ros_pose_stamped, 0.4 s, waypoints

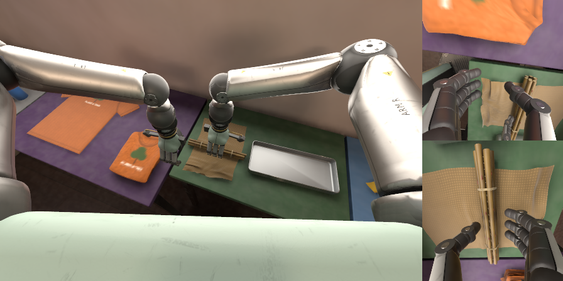R 465 -16 57, 1 1 -100, -96 27 -1, 44, tips 0 -31 145, 23 30 147, 0 30 147, -23 30 147. L 415 150 83, -1 0 -100, 96 -26 -1, 42, tips 0 31 145, 23 -29 146, 0 -29 147, -23 -29 147. Base. Camera 125 4 657, 53 1 -85, 3 -100 0
right_pose: {position: {x: 0.4649, y: -0.0164, z: 0.0569}, orientation: {x: -0.603, y: 0.798, z: 0.000, w: 0.005}}
right_gripper: {position: 0.0436}
right_thumb: {thumb_x: 0.0000, thumb_y: -0.0312, thumb_z: 0.1453}
right_index: {index_x: 0.0230, index_y: 0.0303, index_z: 0.1470}
right_middle: {middle_x: 0.0000, middle_y: 0.0301, middle_z: 0.1472}
right_ring: {ring_x: -0.0230, ring_y: 0.0299, ring_z: 0.1469}
left_pose: {position: {x: 0.4147, y: 0.1498, z: 0.0826}, orientation: {x: -0.794, y: -0.607, z: 0.004, w: 0.004}}
left_gripper: {position: 0.0422}
left_thumb: {thumb_x: 0.0000, thumb_y: 0.0307, thumb_z: 0.1449}
left_index: {index_x: 0.0230, index_y: -0.0291, index_z: 0.1465}
left_middle: {middle_x: 0.0000, middle_y: -0.0292, middle_z: 0.1468}
left_ring: {ring_x: -0.0230, ring_y: -0.0287, ring_z: 0.1466}
base: {forward: 0.0000, left: 0.0000, turn_left: 0.000}

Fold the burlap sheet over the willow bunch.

right_pose: {position: {x: 0.3891, y: -0.0478, z: 0.0532}, orientation: {x: -0.603, y: 0.798, z: 0.003, w: 0.001}}
right_gripper: {position: 0.0437}
right_thumb: {thumb_x: 0.0000, thumb_y: -0.0313, thumb_z: 0.1453}
right_index: {index_x: 0.0230, index_y: 0.0300, index_z: 0.1469}
right_middle: {middle_x: 0.0000, middle_y: 0.0299, middle_z: 0.1471}
right_ring: {ring_x: -0.0230, ring_y: 0.0297, ring_z: 0.1468}
left_pose: {position: {x: 0.4057, y: 0.1043, z: 0.0450}, orientation: {x: -0.794, y: -0.607, z: 0.004, w: 0.006}}
left_gripper: {position: 0.0425}
left_thumb: {thumb_x: 0.0000, thumb_y: 0.0309, thumb_z: 0.1448}
left_index: {index_x: 0.0230, index_y: -0.0289, index_z: 0.1468}
left_middle: {middle_x: 0.0000, middle_y: -0.0290, middle_z: 0.1466}
left_ring: {ring_x: -0.0230, ring_y: -0.0284, ring_z: 0.1466}
